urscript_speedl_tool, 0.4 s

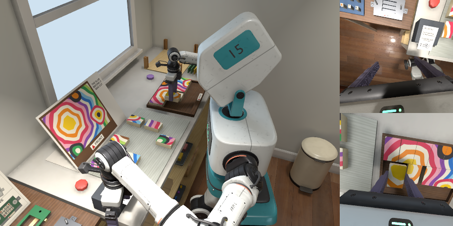R 23 877 1307, 0 100 0, 33 0 95, 55. L -142 752 467, 0 100 0, 7 0 100, 128. Base. Camera 1805, 0 61 79, 100 -1 0

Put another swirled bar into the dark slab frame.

speedl(in_tool([0.003, 0.000, 0.016, 0.00, 0.00, 0.00]), a=5) # right
rq_move(165) # right
speedl(in_tool([0.000, 0.000, 0.000, 0.00, 0.00, 0.00]), a=5) # left
rq_move(0) # left
set_base([0.000, 0.000, 0.000])
